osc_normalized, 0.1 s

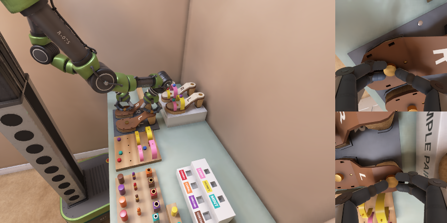R 479 -103 895, 0 0 -100, 97 -24 0, 13, tips 0 -14 125, 12 16 131, -12 16 130. L 352 55 837, 0 0 -100, 75 -67 0, 15, tips 0 16 127, 12 -16 130, -12 -17 130. Base. Camera 188 -795 1539, 39 66 -64, 88 -47 5

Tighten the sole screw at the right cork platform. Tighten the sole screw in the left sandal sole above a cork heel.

[0.000, 0.000, 0.000, 0.000, 0.001, -0.166, 1.00, 0.000, 0.000, 0.000, 0.000, -0.006, -0.002, 0.000, -0.006, -0.002, 0.000, 0.000, 0.000, 0.000, 0.000, -0.167, 0.99, 0.000, 0.000, 0.000, 0.000, 0.006, -0.003, 0.000, 0.000, 0.000, 0.000, 0.000, 0.000]
